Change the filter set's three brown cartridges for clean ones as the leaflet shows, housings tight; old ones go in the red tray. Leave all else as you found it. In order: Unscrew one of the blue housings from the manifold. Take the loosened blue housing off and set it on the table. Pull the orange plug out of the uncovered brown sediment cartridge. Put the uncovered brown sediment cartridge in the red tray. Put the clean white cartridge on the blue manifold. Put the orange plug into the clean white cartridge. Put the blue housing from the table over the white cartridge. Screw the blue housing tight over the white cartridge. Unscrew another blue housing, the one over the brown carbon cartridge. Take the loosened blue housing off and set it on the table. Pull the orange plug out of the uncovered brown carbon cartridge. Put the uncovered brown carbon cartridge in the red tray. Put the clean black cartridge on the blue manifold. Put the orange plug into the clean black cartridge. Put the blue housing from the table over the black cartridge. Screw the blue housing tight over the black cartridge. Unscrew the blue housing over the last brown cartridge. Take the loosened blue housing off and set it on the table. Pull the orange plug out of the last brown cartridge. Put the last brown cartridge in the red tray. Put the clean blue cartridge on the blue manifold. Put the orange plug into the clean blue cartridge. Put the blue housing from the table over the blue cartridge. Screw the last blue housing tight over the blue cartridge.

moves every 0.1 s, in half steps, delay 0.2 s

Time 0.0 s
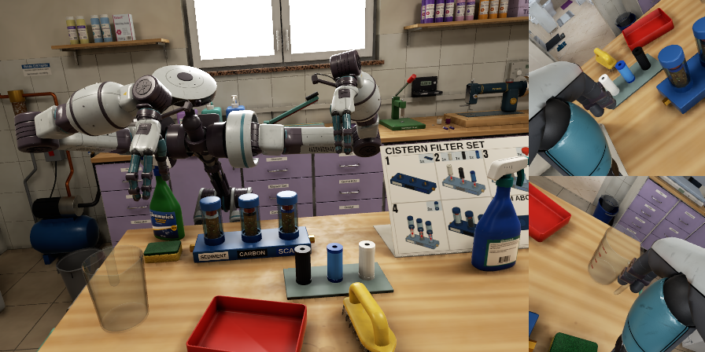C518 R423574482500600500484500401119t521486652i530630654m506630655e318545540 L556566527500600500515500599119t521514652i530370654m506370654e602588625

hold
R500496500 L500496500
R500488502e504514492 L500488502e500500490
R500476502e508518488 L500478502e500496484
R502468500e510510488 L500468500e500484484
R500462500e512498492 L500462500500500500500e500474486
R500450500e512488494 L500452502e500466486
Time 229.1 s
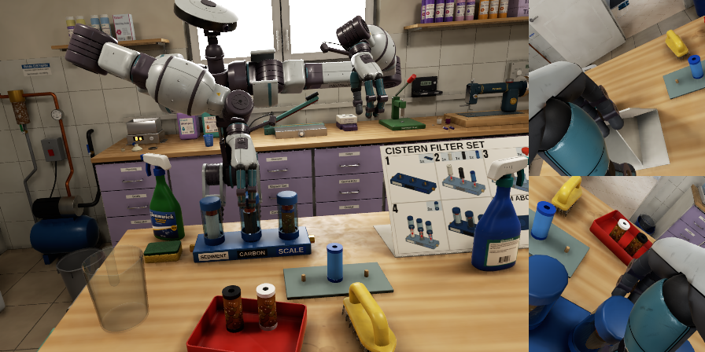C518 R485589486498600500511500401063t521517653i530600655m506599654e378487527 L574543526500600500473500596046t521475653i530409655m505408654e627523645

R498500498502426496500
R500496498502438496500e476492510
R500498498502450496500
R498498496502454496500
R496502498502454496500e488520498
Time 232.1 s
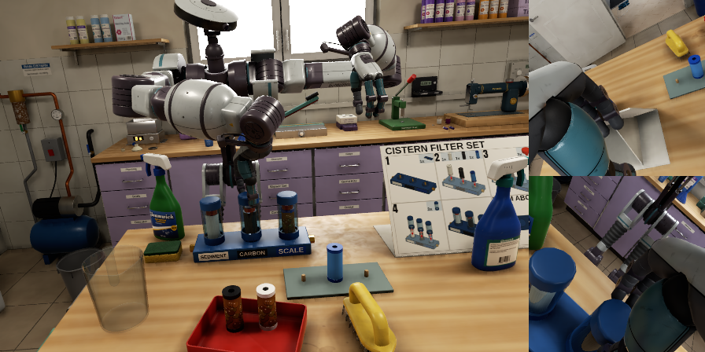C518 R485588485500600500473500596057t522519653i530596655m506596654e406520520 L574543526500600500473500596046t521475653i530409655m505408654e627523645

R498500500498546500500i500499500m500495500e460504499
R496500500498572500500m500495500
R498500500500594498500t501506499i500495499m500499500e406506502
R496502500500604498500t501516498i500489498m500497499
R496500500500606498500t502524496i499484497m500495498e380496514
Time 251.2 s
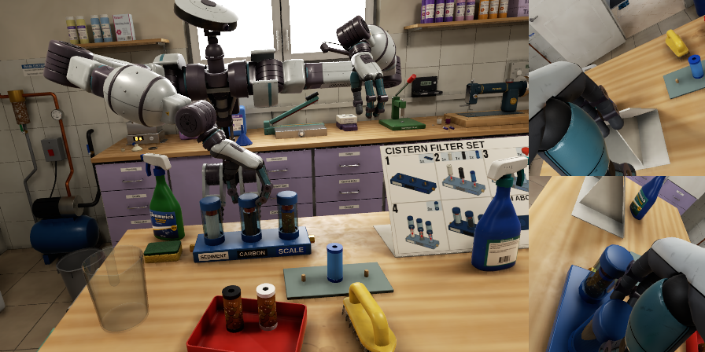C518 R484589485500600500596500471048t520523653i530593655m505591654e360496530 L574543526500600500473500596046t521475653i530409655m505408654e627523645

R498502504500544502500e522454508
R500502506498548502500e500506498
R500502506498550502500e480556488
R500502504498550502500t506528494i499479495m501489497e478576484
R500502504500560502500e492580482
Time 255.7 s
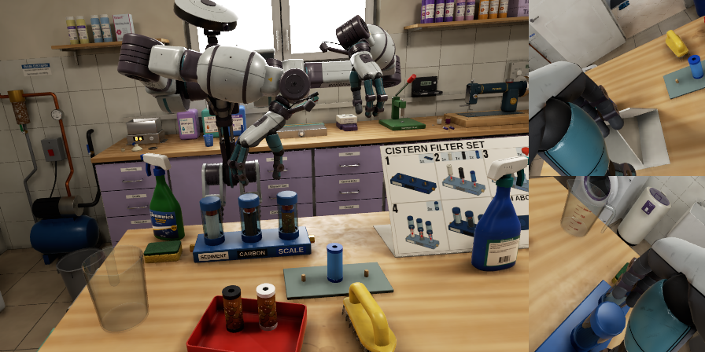C518 R496574485500600500404500473069t521513653i530602655m506602655e415495523 L574542527501600500473501596046t521475653i530409655m505408654e627523645

R554506503
R536502503
R516502502
hold
hold
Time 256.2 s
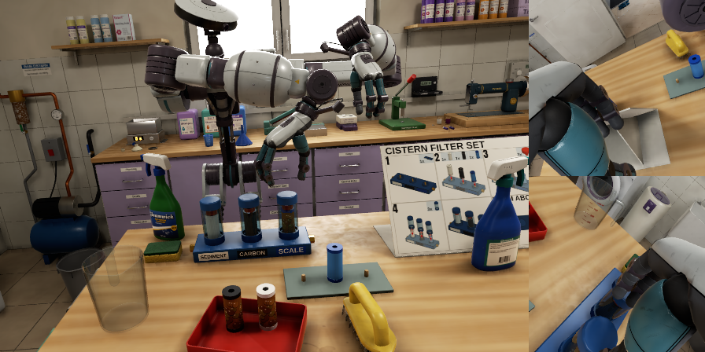C518 R511576485499600500404499473068t521514653i530602655m506602655e431503525 L574542526500600500473500596046t521475653i530409655m505408654e627522645

hold
R502520500e498524496
R504540500e498550494
R502554498 L500500500
R502548496
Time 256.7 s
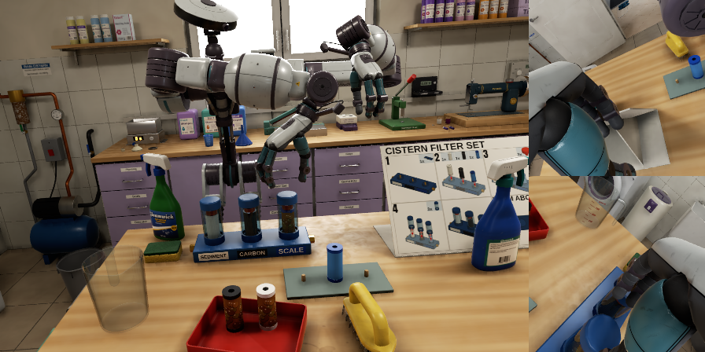C518 R511579485499600500404500473068t521514653i530602655m506602655e432505525 L574543526500600500473500596046t521475653i530409655m505408654e627523645

R500542500
R500532502
R500514502
R500506502
hold
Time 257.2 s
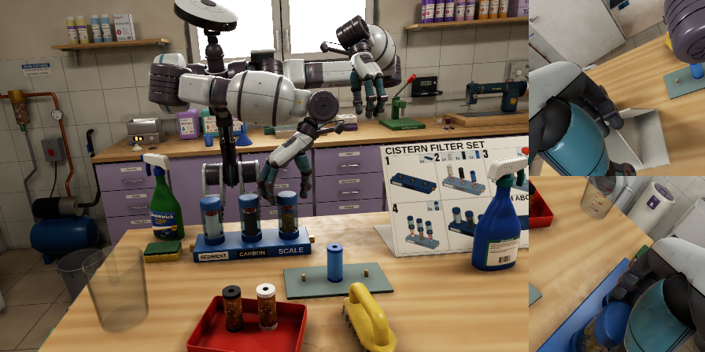C518 R511590484499600500404500473068t521514653i530602655m506602655e432514524 L574542526500600500473500596046t521475653i530409655m505408654e627523645

hold
Rt500504500i500497500m500496500
Rt500506500i500495500m500495500
Ri500495500m500495500
Rt500504500i500495500m500495500
Rt500504500i500495500m500495500
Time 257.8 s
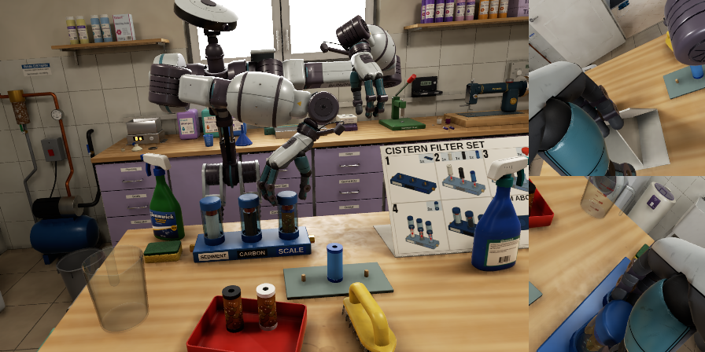C518 R511590484500600500404500473060t521518653i530599655m506598655e432515524 L574542526500600500473500596046t521475653i530409655m505408654e627523645

Ri500495500m500495500
Rt500503501i500495500m500500499
Rt500500501i500499499m500499499
Rt501513498i500491498m500494498
Rt502527494i500483496m500489498
Rt503537490i500476495m500486497
Rt503535490
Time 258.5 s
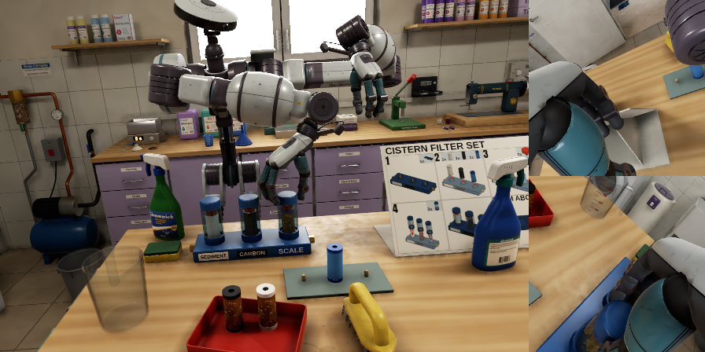C518 R511590484500600500404500473051t521522654i530593654m506595654e432515524 L574542526500600500473500596046t521475653i530409655m505408654e627523645

Rt503537489i499475494m501485496
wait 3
R500500500500494498500
R500500500502486498500e486510496
R500500500502476500500e478516494
R502500500500464500500
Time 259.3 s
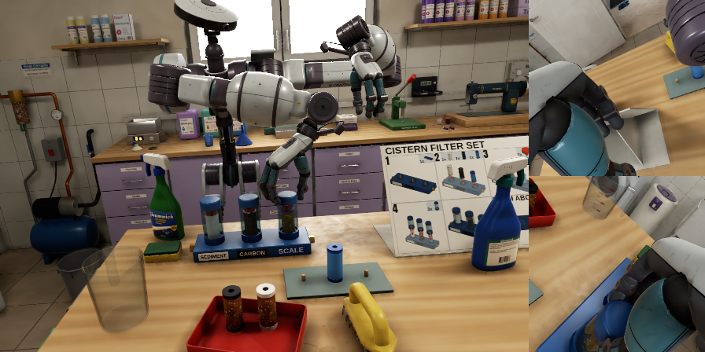C518 R511590484500600500405500470048t522524653i530591654m505593654e432515524 L574542526500600500473500596046t521475653i530409655m505408654e627523645

R502500500500446498500e456502489
R502500500500428498500e436512485
R502500500500412498500t499536490e414522483
R502500502500400498500
R500500502502394496500
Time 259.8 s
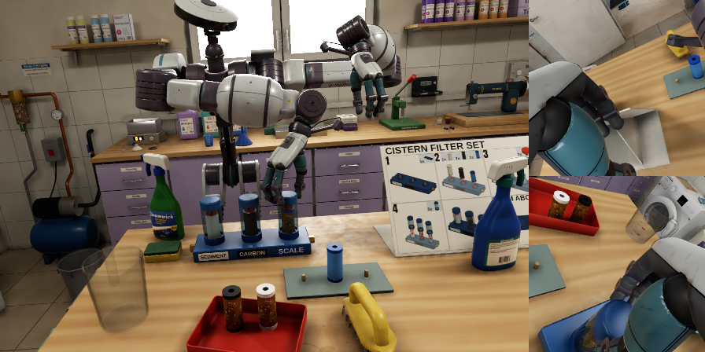C518 R512590485499600500428500431048t524524653i530592654m505593654e422517522 L574542526500600500473500596046t521475653i530409655m505408654e627523645

R500500502502392496500e388478496
R498500502502392496500
R498500502502394496500t501537489m501487497e394490506
R498500500502400496500
R498500500504408496500e424500507
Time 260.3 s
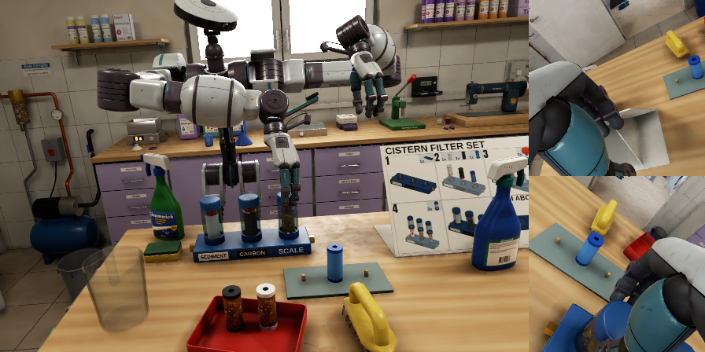C518 R512590486498600500526500403048t522523653i530591654m505592654e391515521 L574542526500600500473500596046t521475653i530409655m505408654e627523645

R498500498504418496500
R500500498504428496500
R500500498504434498500e476506504
R500500498504436498500
R500500498504436498500
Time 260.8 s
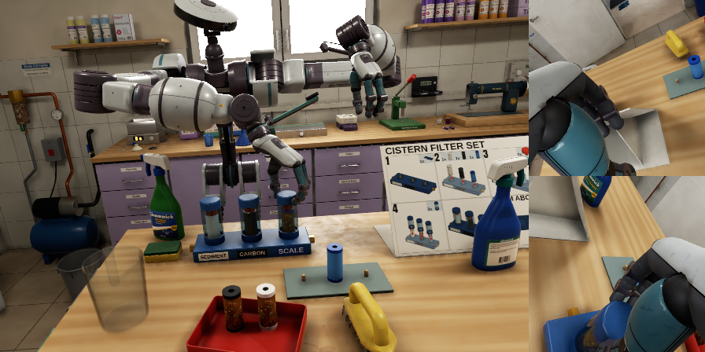C518 R511590486499600499584500446048t521523653i530590654m505592654e378516522 L573542526500600500473501596046t521475653i530409655m505408654e627523645

R500500496504438498500
R502500496502438500500e516562498
R504500498502432500500e530590499
R502500498502428500500
R502500496504422500500
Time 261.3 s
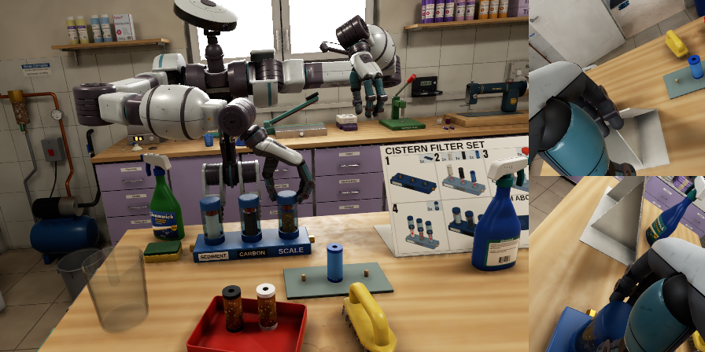C518 R511590486500600499600500495048t522522653i531590654m505591654e378524522 L573542526501600500473500596046t521475653i530409655m505408654e627523645

R504500498502414502500
R504498498502406502500
R504498498502400502500e624496498
R506498498502396502500e636476502
R506500498502394502500e640450506
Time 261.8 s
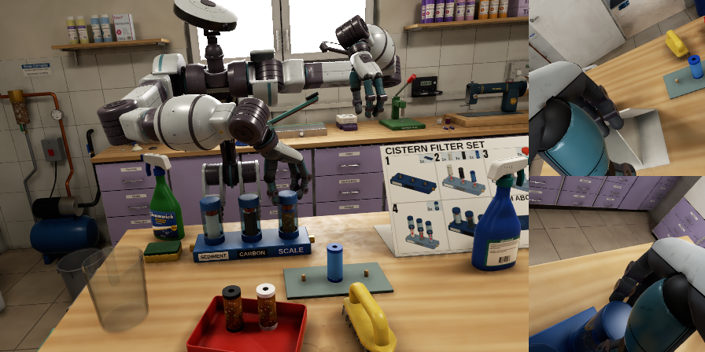C518 R510590486501600499574500567048t522522653i531590654m506591654e395538522 L573542526501600500473500596046t521475653i530409655m505408654e627523645

R506498500500394504500t502538489m501487496
R506498500500392504500e630462522
R506498500500394504500e616464524
R506498502500404504500e590448522
R504498502500420504500e566438519
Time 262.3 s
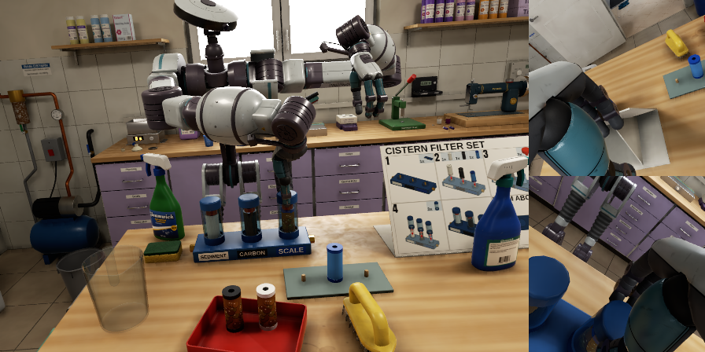C518 R510590486502600500487500599048t523523653i531590654m506591654e426530523 L574542526501600500473500596046t521475653i530409655m505408654e627523645

R504498502500452504500
R504498504500482502500
hold
hold
R500500500500500500500
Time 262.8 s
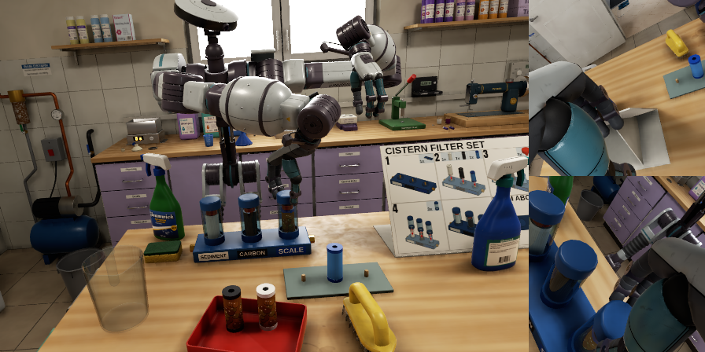C518 R510590485501600501442500582048t524523653i531590654m506591654e440521526 L574543526500600500473500596046t521475653i530409655m505408654e627523645

hold
hold
hold
R500500500
hold
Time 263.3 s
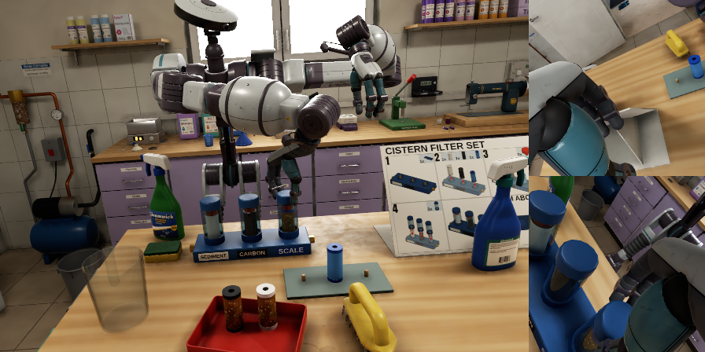C518 R510590485501600501442500582048t523523653i531590654m506591654e440521526 L574542526500600500473500596046t521475653i530409655m505408654e627523645

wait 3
R502500502t500520496i499488497m500493498
R504498504498500502500t501500500i500499500m500499500
R504498502498502502500t500499500i500501500m500501500
hold
R502500500500504500500t499500500i500501500m500501500
R500500500500506500500m500501500
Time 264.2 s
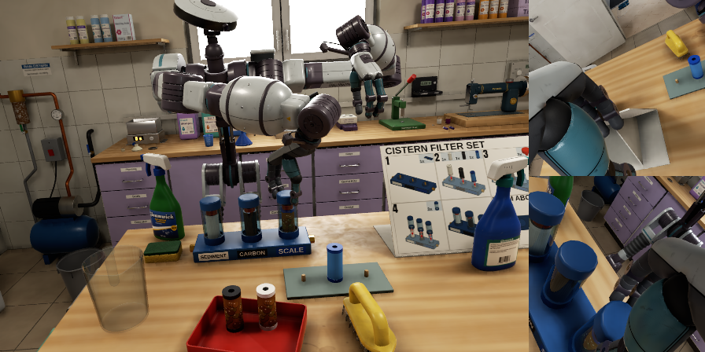C518 R510589485500600500443500582051t523520653i531591655m505593655e440520526 L573542526500600500473500596046t521475653i530409655m505408654e627523645

R500500500500516500500t499496500i500504500m500505500e496498498
R500500500500532500500t499493500i499508500m500507500
R498500498500564500500t499495500i499508500m500505500
R496502500500592500500t499499500i499503500m500501500e426516477
R494502500500608498500t499502500
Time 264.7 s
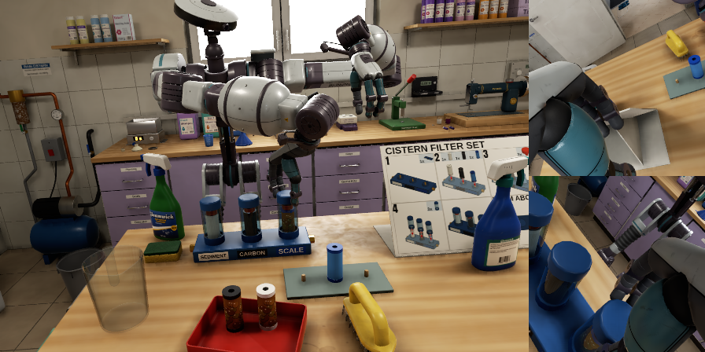C518 R510589485499600499459500591063t522515653i531598655m505599655e436522525 L574542526500600500473500596046t521475653i530409655m505408654e627523645

R494498500500612498500e370506472
R494498500502612496500i500499500e360500478
R496496502502610496500
R498498504500608496500e360484496
R498498504500606496500
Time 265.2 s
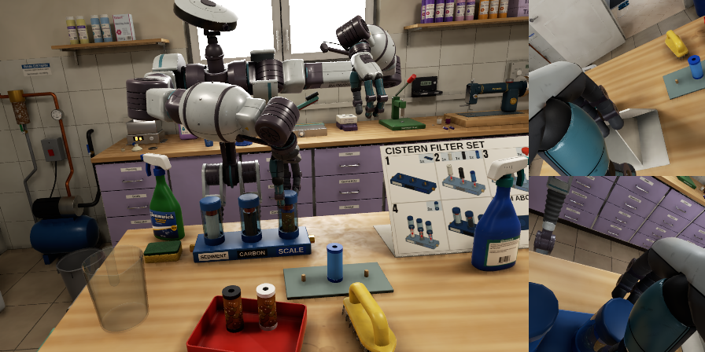C518 R509590485498600499553502585063t521516653i530600655m505599655e405522520 L573542526500600500473500596046t521475653i530409655m505408654e627523645

R498496504500596494500e396450508
R498500504500586494500
R500500502498578496500e452416511
R500500502500566496500
R500500504498554498500e502400516
